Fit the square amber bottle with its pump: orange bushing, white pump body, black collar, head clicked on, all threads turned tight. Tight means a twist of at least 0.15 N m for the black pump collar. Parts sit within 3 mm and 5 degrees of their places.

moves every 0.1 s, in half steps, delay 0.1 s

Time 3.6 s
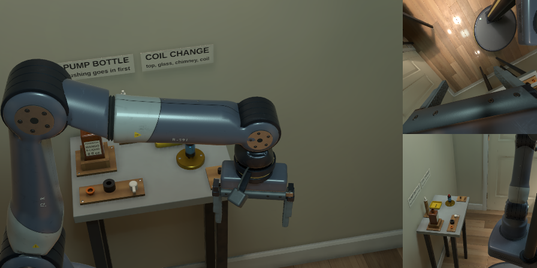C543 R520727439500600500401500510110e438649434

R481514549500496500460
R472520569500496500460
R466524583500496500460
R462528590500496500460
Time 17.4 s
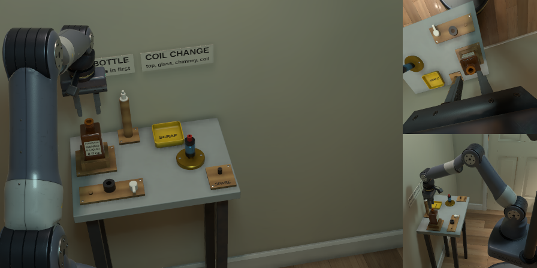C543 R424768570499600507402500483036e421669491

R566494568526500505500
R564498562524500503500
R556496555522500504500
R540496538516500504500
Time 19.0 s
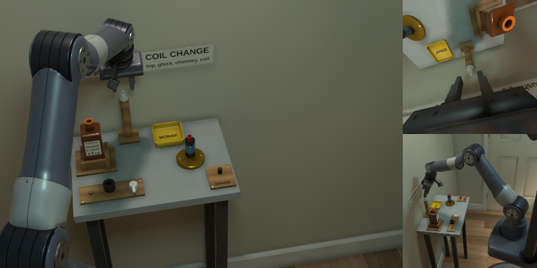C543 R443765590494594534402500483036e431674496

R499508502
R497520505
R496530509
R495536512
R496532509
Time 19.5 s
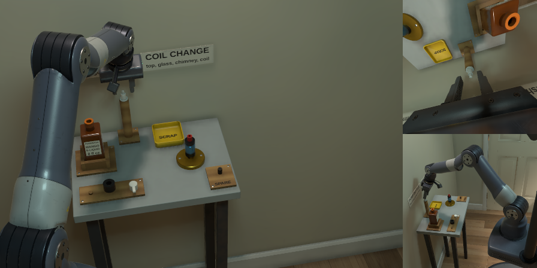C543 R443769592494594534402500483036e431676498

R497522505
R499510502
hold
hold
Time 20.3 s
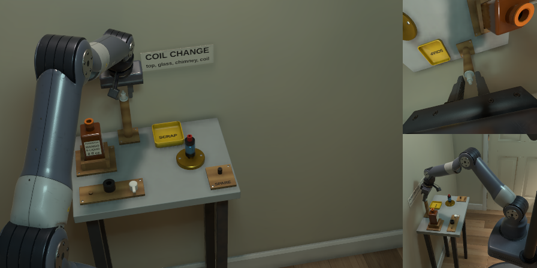C543 R442775594494594534402500483022e431679501

hold
hold
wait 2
R499488496
R499474496
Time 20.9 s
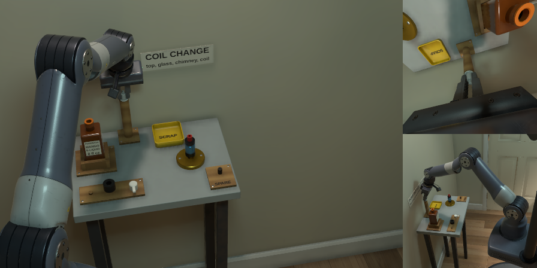C543 R442775594494594534402500483011e431679501

R499450498
R502432499
R501420498
R499412498
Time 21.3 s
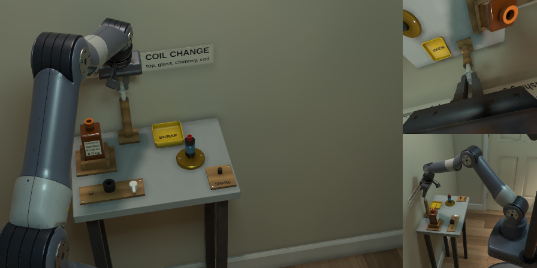C543 R442765594494594534402500482011e431676498

R499410498
R499410498
R496414493
R488420481
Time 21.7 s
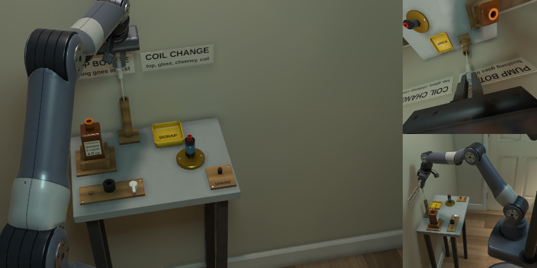C543 R442746594494594534402500483011e430671493

R469448457
R450476435
R441492426
R440498422
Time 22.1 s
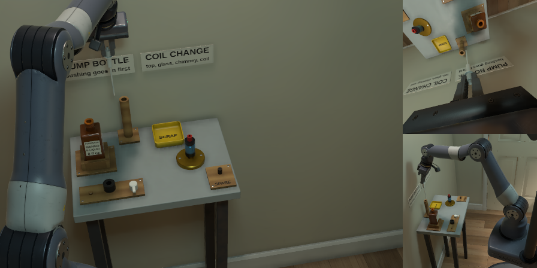C543 R437735587494594534402500483011e426663483

R446504430
R455508440
R470514461
R486516481
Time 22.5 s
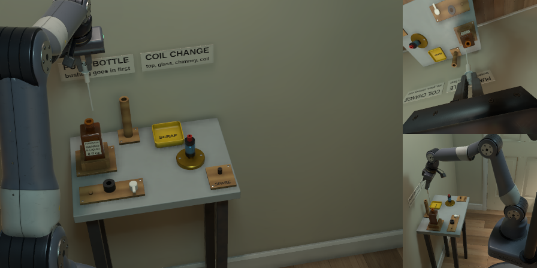C543 R423735571495594534402501483011e421655470

R496512493
hold
hold
hold
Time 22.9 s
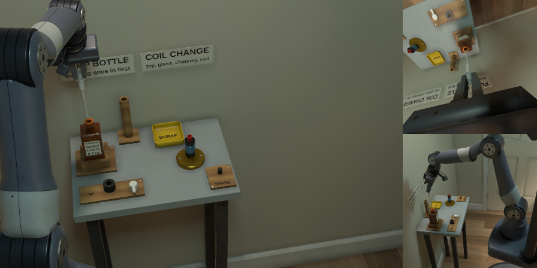C543 R421738568494594534402500483011e420654469

hold
R502498499
hold
R504498499
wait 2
R499500498
R499502498
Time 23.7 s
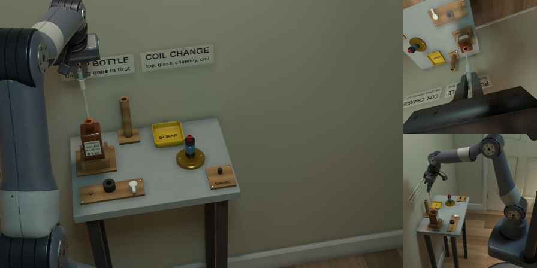C543 R422738568494594534402500483011e420654469

R500508500
R500518500
R501528498
R501536498
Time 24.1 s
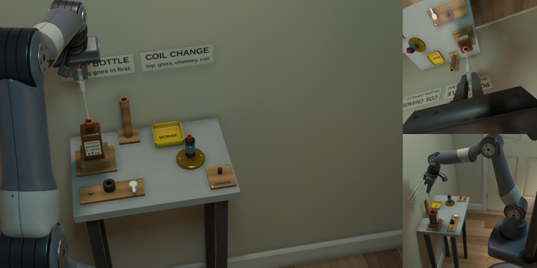C543 R422739569494594534402500483011e420655470

R501548498
R501560498
R502566499
R502566499
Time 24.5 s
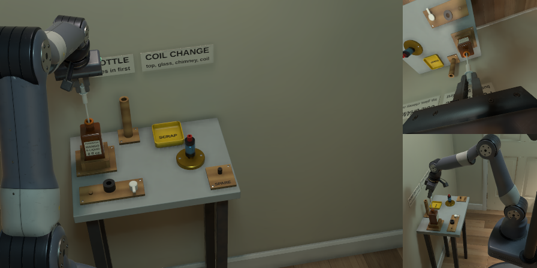C543 R422751568494594534402500482011e421657473

R501552498
R499538498
R499528498
R501522498
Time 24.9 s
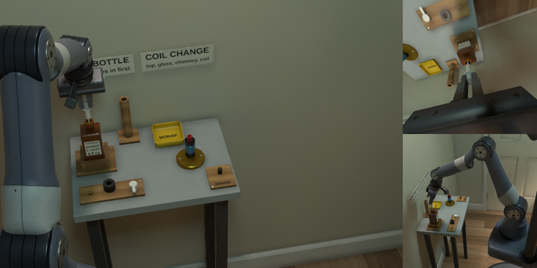C543 R422763569494594534402500483011e421660479

R501518498
R501516498
hold
hold
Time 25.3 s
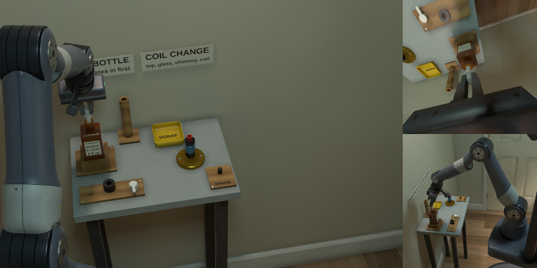C543 R422768568494594534402500482011e421661481

R499498498
hold
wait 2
R501508498
R501518498
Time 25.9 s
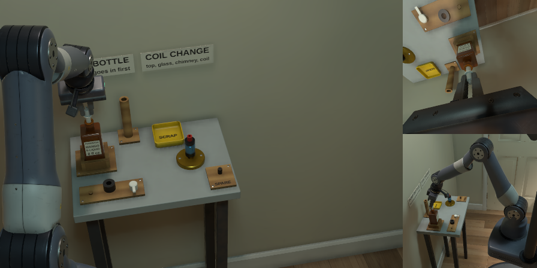C543 R422768568494594534402500482011e421661481

R501522498
R501522498
hold
hold
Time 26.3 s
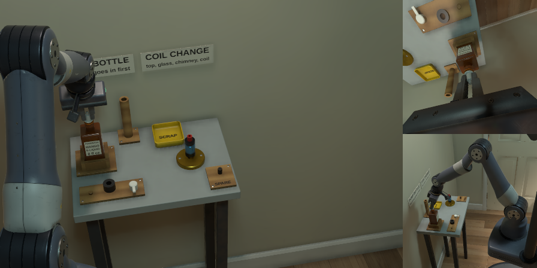C543 R422772568494594534402500483011e421663484

hold
R500500500500500500519
hold
hold
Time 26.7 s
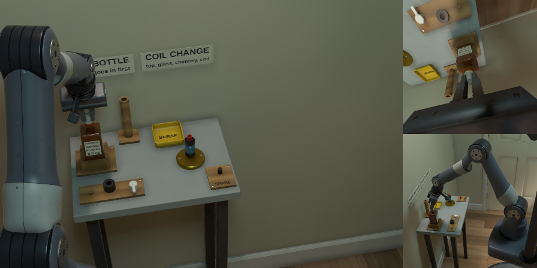C543 R422773568494594534402500483012e421663484

R501498498
R501496498500500500516
R502488493
R503476489
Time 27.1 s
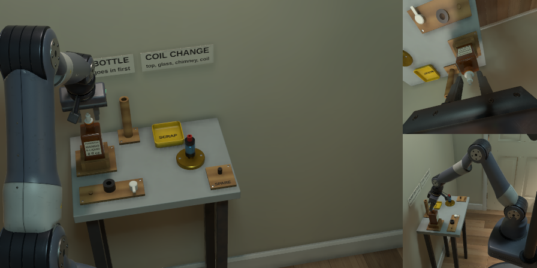C543 R422773568494594534402500483039e421663484

R506460479
R509452472500498500500
R511464468498488499500
R513480467496478495500
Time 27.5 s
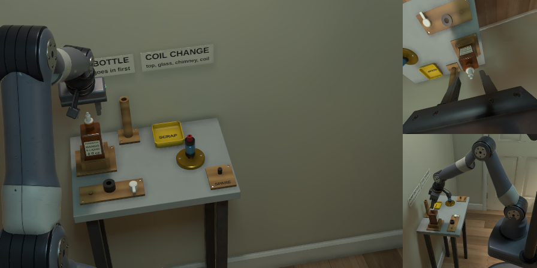C543 R423765565494594534402500482046e421659477

R516496462496472493500
R519504459494468493500
R521508458494466493500
R521512458494466493500
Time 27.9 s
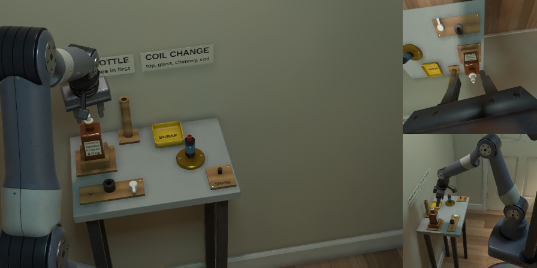C543 R426763557492595529407504463046e423656473

R520516461494468493500
R518520463496466493500
R517526466496466493500
R514528471494466493500
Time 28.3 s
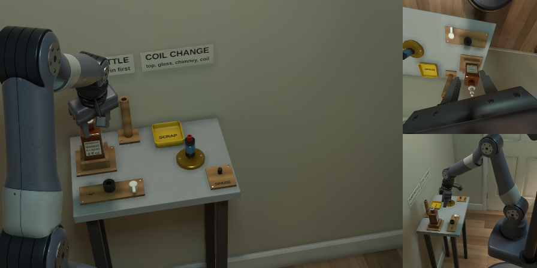C543 R430767548490597523420506440046e425656471

R512530478494466493500
R510532483494468493500
R506532486495468491500
R505534488496466493500
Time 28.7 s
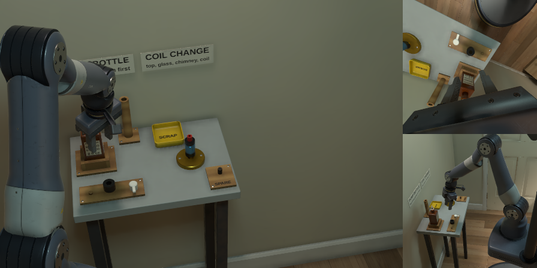C543 R433774543490598516439506421046e427658474

R505536490494468493500
R506538492494468493500
R502542493496466493500
R501546496496466493500
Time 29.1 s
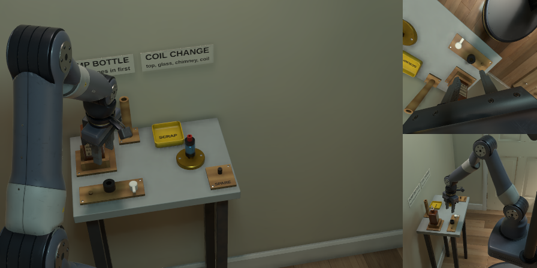C543 R434782541492599509461506408046e428661480

R501546496496466493500
R501544498496468493500
R503544497494468493500
R503544497494468493500
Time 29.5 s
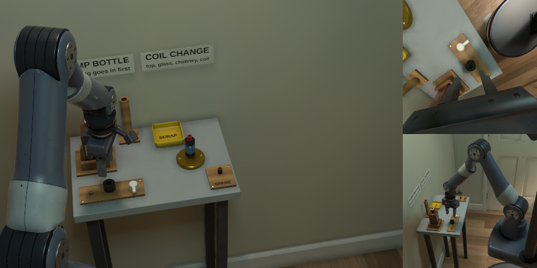C543 R434792541496600504486504401046e428666488

R501536498496472493500
R501526498498480494500
R501514498499490498500
hold
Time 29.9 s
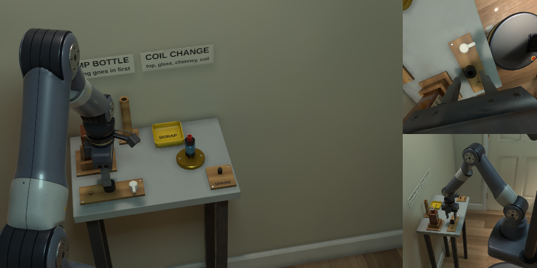C543 R434801541500600500507500400046e427672494

hold
R499504498
R499514498
R499524496
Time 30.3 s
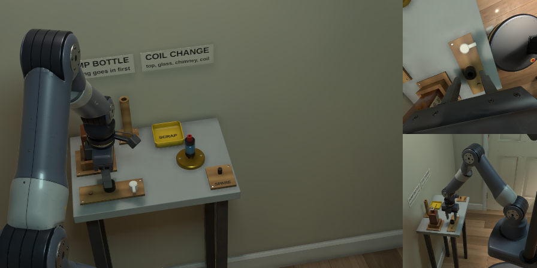C543 R435801540500600500508500400046e427672495

R499528496
R501526498
R502516499
R501508498
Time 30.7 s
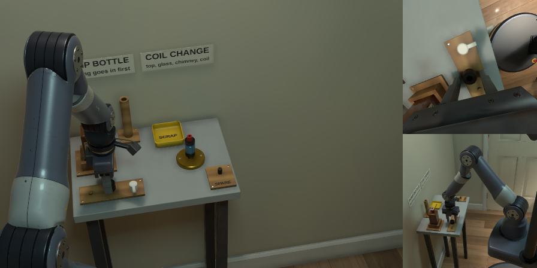C543 R434808540500600500508500400046e428676498

hold
hold
R500498500500500500492
hold
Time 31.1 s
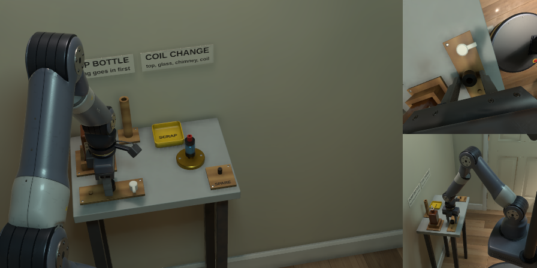C543 R434809540500600500508500400046e428676499

R499500498500500500492
R501500498500500500492
R501498498500500500492
R500498500500500500492
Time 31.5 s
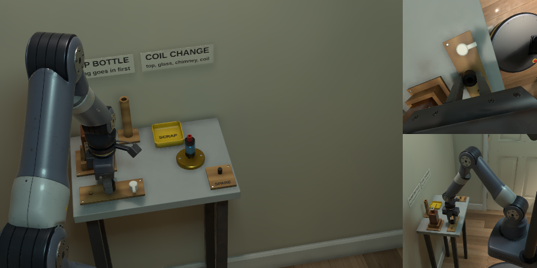C543 R434809540500600500508500400030e428677499

hold
R499500498500500500492
R501498498
hold
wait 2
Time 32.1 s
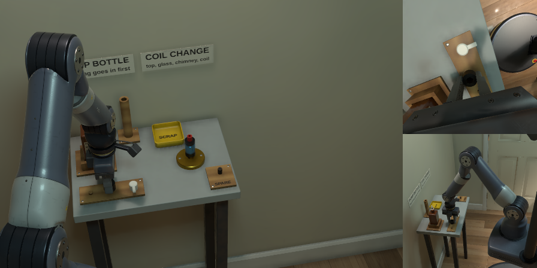C543 R434809540500600500508500400030e428677499

R499488498
R499474498502496499500
R499454498500486500500
R501440498500474500500
R502430499500468500500
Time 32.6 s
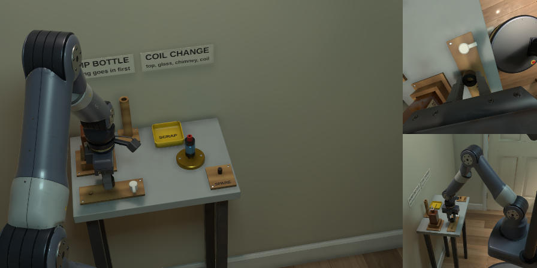C543 R434803540500600500513500401030e427673495

R501428498500466500500
R499430498500466500500
R499428498500466500500
R498430501500466500500
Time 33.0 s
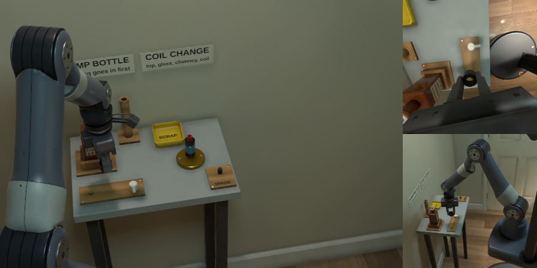C543 R434790540500600500534500406030e426665486

R497434505500466500500
R495442512498466501500
R494450516498466501500
R490456524500466500500
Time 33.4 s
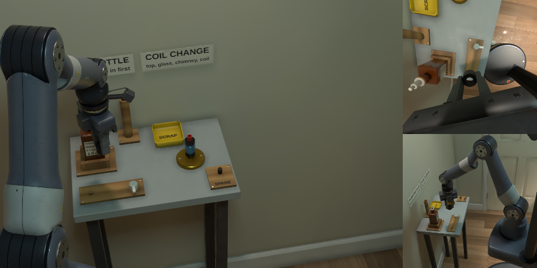C543 R434773541500600500560500420030e424659478

R486462529500468500500
R482470537501468502500
R479478544501466502500
R477486550500466500500
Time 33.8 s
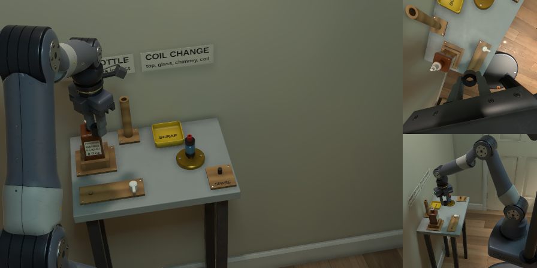C543 R431765547500600500577499436030e423659478

R475492555502466499500
R473498558502468499500
R473498558500470500500
R479498544500476500500
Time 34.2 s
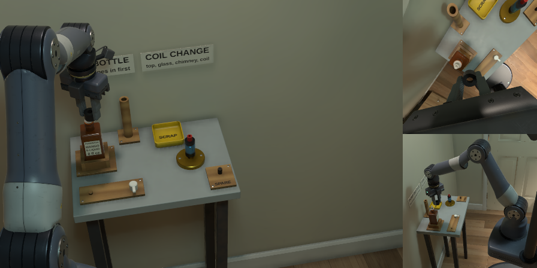C543 R425763560501600500592499461030e421664486

R487500527501484502500
R495500512
R501498502
R501498498502500499500
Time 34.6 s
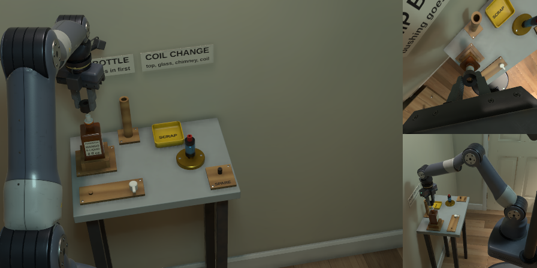C543 R422763568500600500596500473030e420669491

hold
hold
R503510495
R503522495
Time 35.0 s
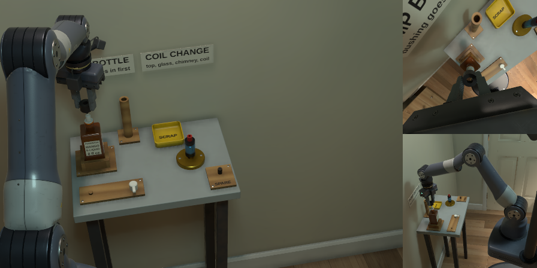C543 R422763568500600500596500473030e420668491

R503532497
R501538498
R501536498
R501528498
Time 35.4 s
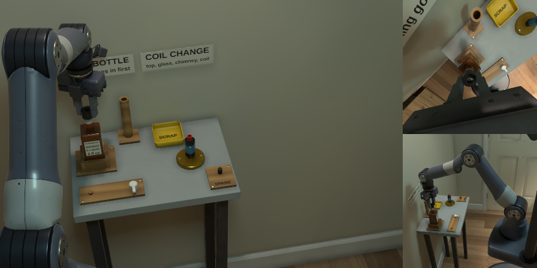C543 R422770567500600500596500473030e420670493

R501522498
R501520498
hold
R501504498
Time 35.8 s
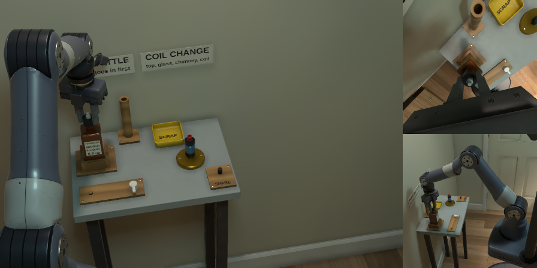C543 R422775567500600500596500473030e420672495

hold
hold
R501504498500546500500
R501504498500592500500
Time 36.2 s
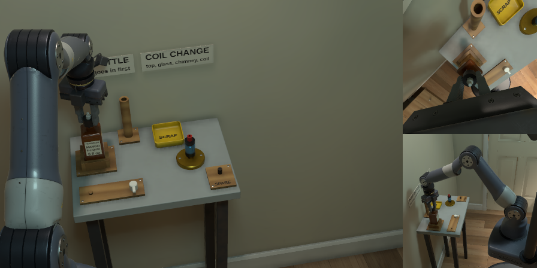C543 R422775567500600500596500473030e420672495

R501504498500606500500
R501504498500608500500
R501504498500610500500
R501504498500610500500
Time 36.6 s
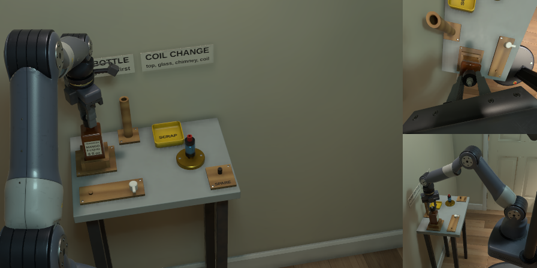C543 R422775567501600500553500415030e420672495

R501504498500610500500
R501504498500610500500
R501502498500610500500
R501502498500608500500
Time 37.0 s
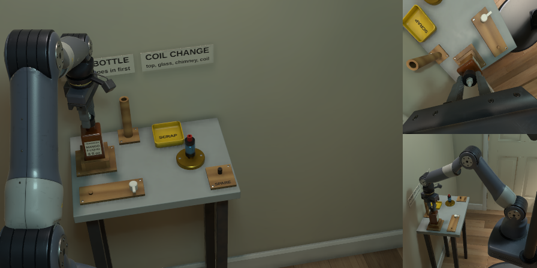C543 R422776568500600500472500404030e420672495

R501502498500610500500
R501502498500610500500
R501502498500610500500
R501502498500610500500
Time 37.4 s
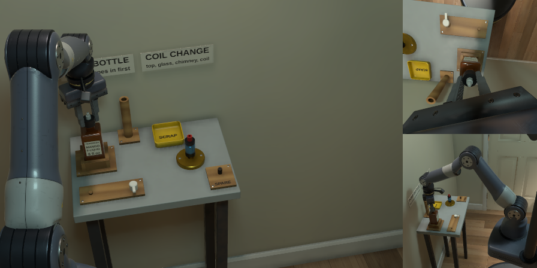C543 R422776568500600500411500455030e420672495

R501502498500612500500
R501502496500610500500
R501502496500610500500
R501502496500612500500
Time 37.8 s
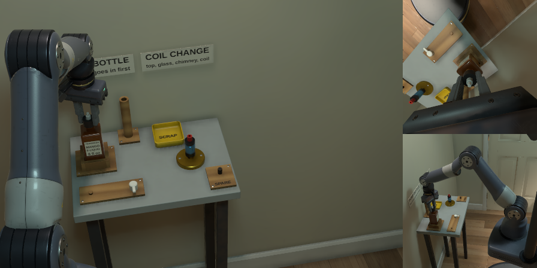C543 R422776568500600500406500535030e420672495

R501502498500612500500
R501500498500610500500
R501500498500608500500
R501500498500610500500
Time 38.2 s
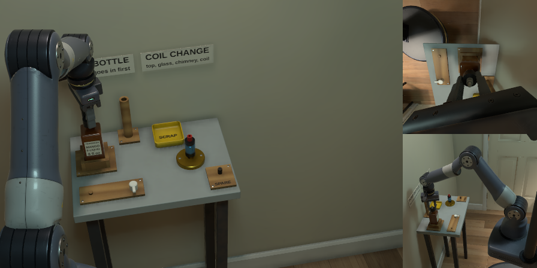C543 R422776568500600500453500588030e420672495

R499500498500610500500
R499500498500610500500
R499500498500608500500
R501500498500608500500
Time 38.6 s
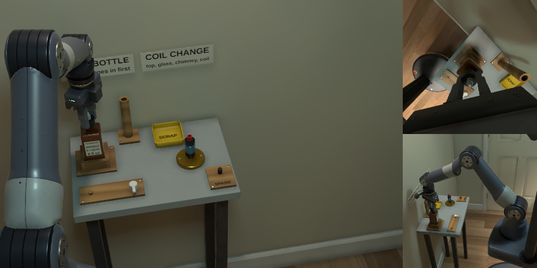C543 R422776567500600500534500594030e420672495

R501500498500610500500
R501500498500602500500
R501500498500564500500
hold
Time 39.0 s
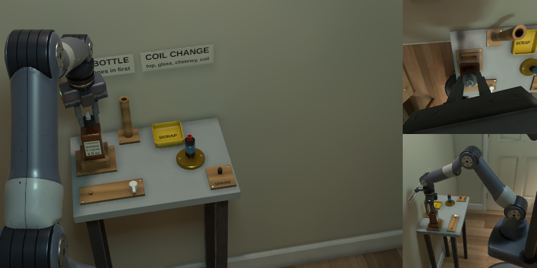C543 R422776567500600500592500539030e420672495

hold
R501498498500500500500
R501498498500500500510
R501498498500500500509
